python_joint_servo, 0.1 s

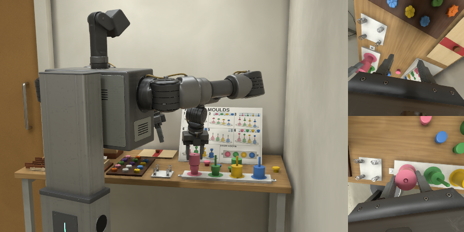R joints 94 38 -107 127 -68 -18 -36, 456 -204 94, 21 13 -97, 54 -84 0, 49. L joints 97 9 -102 94 -66 1 114, 537 4 142, 12 -22 -97, 88 47 0, 63. Torso joints 732. Base. Camera -1122 -854 574, 89 42 -17, 43 -90 -1
right.servo_j([1.642, 0.657, -1.874, 2.217, -1.179, -0.318, -0.635])
right.gripper.move(0.049)
left.servo_j([1.700, 0.157, -1.777, 1.641, -1.149, 0.014, 1.986])
left.gripper.move(0.063)
torso.move(0.732)
base.move(0.000, 0.000, 0.000)

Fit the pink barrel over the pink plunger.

right.servo_j([1.630, 0.656, -1.881, 2.208, -1.170, -0.331, -0.645])
right.gripper.move(0.045)
